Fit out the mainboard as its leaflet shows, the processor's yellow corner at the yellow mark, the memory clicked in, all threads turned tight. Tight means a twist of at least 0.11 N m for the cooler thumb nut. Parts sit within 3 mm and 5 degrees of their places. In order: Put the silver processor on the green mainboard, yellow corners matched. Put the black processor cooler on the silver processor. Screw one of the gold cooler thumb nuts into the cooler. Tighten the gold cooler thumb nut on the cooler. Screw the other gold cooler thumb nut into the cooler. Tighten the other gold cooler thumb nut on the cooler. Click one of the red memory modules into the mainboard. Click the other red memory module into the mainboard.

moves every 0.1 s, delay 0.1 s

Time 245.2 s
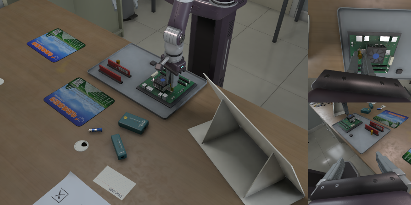C544 R465713635522559422404498472094e455611681 L519734519500600500434500575014e541618550

L501499500500525500500
L501499500500550500500
L501499500500560500500
L501499500500560501500
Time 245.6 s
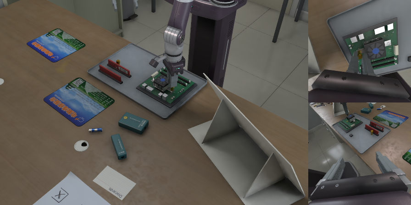C544 R465713635522559422404498472094e455611681 L519734520500600500464500593014e541618550

L501499500500560501500
L501499500500560500500
L501499500500561500500
L501499499500561500500
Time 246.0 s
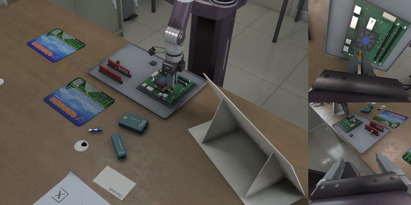C544 R465713635522559422404498472094e455611681 L519734520500600500559500581014e541618550

Re501500500 L501499499500560500500e498499497
L501499499500561500500
L501499499500561500500
L501499499499560500500
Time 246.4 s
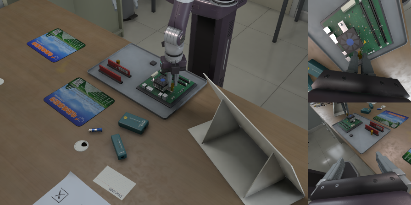C544 R465713635522559422404498472094e455611681 L519734520500600501600500505014e541618549

L501499499499561500500
L501499499499561500500
L500499499500560500500
L500499499500560500500
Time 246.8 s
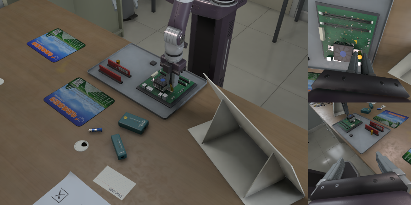C544 R465713635522559422404498472094e455611681 L519734520500600501567500426014e541618549

L500499499500560500500
L500499499500560501500
L500499500500561501500
L500499500500560501500
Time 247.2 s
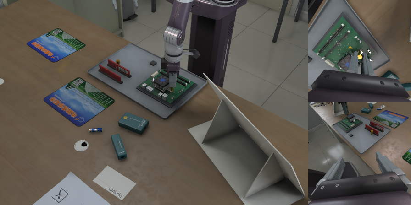C544 R465713635522559422404498472094e455611681 L519734520500600501485501401014e540618549

L500499500500560500500
L500499500499561500500
L500499500500561500500
L500499500500560500500
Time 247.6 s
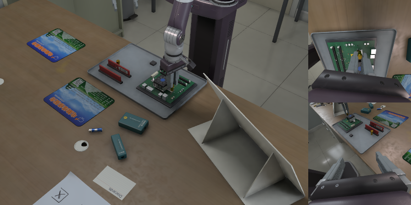C544 R465713635522559422404498472094e455611681 L519734519501600500420500440014e540618550

L500499500500561501500
L500499500500556501500
L501499501500536500500
L501499501500514500500
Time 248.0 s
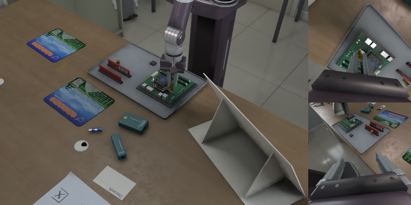C544 R465713635522559422404498472094e455611681 L519734519500600500404500528014e540618550

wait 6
L501499502
hold
hold
L501499501
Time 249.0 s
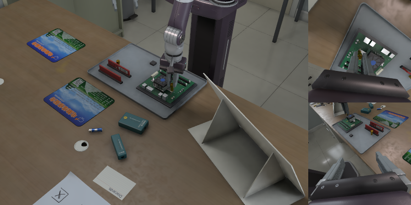C544 R465713635522559422404498472094e455611681 L519734519500600500406500533014e541618550

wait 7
L501499501500500500510
L501499501500500500509
hold
L500499501
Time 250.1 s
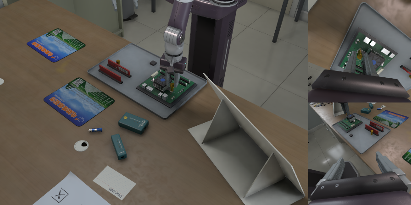C544 R465713635522559422404498472094e455611681 L519734520500600500406500533023e541618550

L500499501500494500500
L501499500500473500500
L501499500500451500500
L501499500500441500500
